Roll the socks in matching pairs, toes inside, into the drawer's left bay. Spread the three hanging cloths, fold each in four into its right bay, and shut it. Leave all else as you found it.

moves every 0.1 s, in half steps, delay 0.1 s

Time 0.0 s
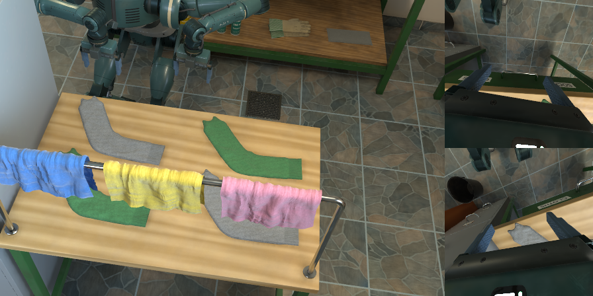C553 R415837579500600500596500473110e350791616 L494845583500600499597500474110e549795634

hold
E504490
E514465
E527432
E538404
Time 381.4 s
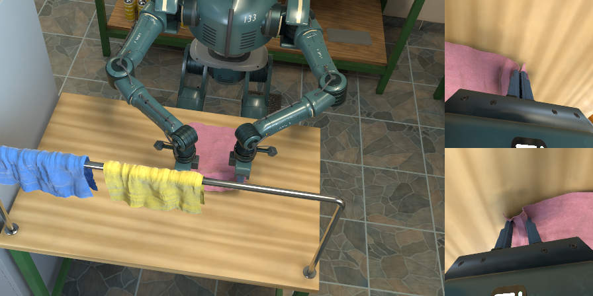C553 R491860480500600500511500599027e439795533 L537853476500600496489496401002e600784516

R499508508502500500495
R501508508
R501508508502500500496
R501508508
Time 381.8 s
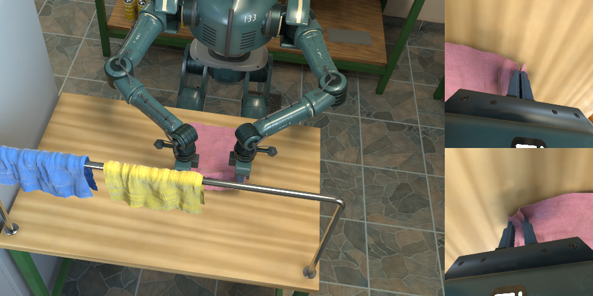C553 R491860481500600500511500599017e438795534 L537853476500600496489496401002e600784516

R499508508500500500496
R499508508
R501508508502500500495
R501508508
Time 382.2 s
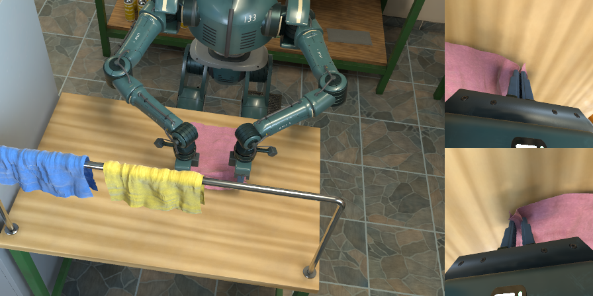C553 R491860482500600499511501599012e437795534 L537853476500600496489496401002e600784516

R501508508502500500495
R499508508502500500495
hold
R501508506
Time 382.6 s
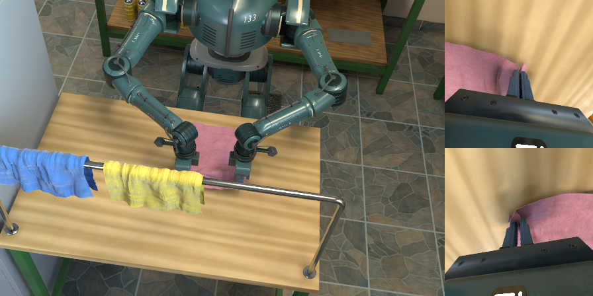C553 R491860483500600500511500599007e436795534 L537853476500600496489496401002e600784516

R500508504
hold
hold
R500504504498500502500 L500498502
R501496506 L500496504498500500500
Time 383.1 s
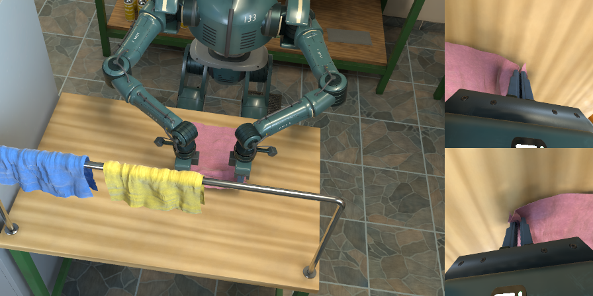C553 R491860484500600500511500599007e436795534 L537853476500600496489496401002e600784516

R501486508494500501500 L501492508496500500500
R501476510492500501500 L501490510496500500500
R501470510490502501500 L504486514496500500500
R503472512490500501500 L504484516494500501500
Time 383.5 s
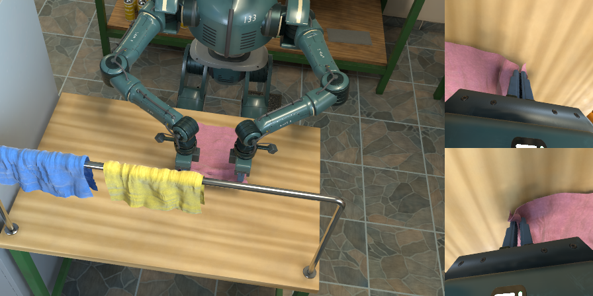C553 R491857485499600496511504599007e434794535 L537852478499600494489494401002e602783516

R504474514490500501500 L504482520492500501500
R502476516490500501500 L502480522492500501500
R502478518490500501500 L503480526492500501500
R502480520492500501500 L503478528492500501500
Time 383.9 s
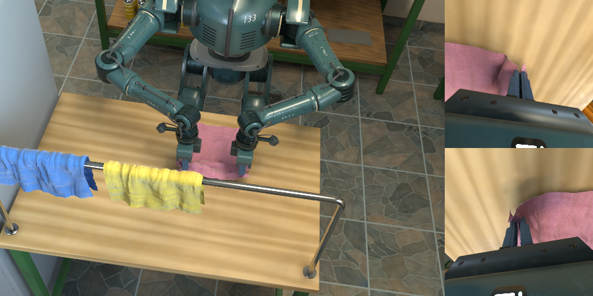C553 R492852488499599488511512599007e430791537 L537848481499599488489488401002e606780517

R502482522492500501500 L505480528490500501500
R502484522490500501500 L505482530490500501500
R503490524490500501500 L505490530490500501500
R503494524490500501500 L503494530492500501500
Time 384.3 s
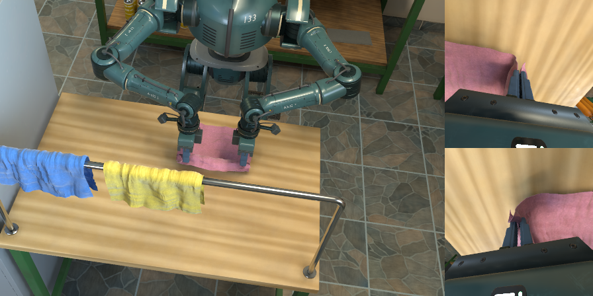C553 R492848492498598482511519598007e427789538 L538844487498598481489481402002e610777519

R503496524492500501500 L505498530492500501500
R503498526492500501500 L506498532490500501500e513490507
R503498528490500503500 L506498532490500501500
R503498528490500503500 L506498532490500501500
